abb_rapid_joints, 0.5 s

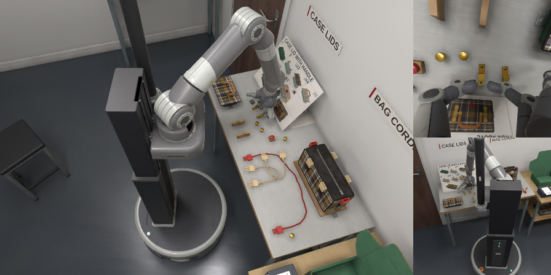R joints -40 53 -4 105 13 26 -100, 472 322 864, -2 6 -100, -38 92 7, 19, tips 0 -22 158, 30 124 157, 0 20 160, -30 125 157. Torso joints 899. Base. Camera 189 -691 2164, -1 54 -84, 100 1 -1
MoveAbsJ [-39.5,52.8,-4.3,105.0,12.8,25.8,-99.9], vmax, fine, tool0;
g_MoveTo 18.6;
Set_thumb [0.0,-22.0,157.9];
Set_index [30.3,124.4,156.9];
Set_middle [0.0,19.9,159.9];
Set_ring [-30.3,124.5,157.1];
Set_torso [899.3];
Set_base [0.0,0.0,0.0];

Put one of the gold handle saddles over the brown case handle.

MoveAbsJ [-39.8,56.7,-4.2,103.2,15.4,23.4,-100.8], vmax, fine, tool0;
g_MoveTo 18.8;
Set_thumb [0.0,-21.5,157.8];
Set_index [30.3,123.6,157.8];
Set_middle [0.0,20.0,159.8];
Set_ring [-30.3,124.6,157.1];
Set_torso [900.6];
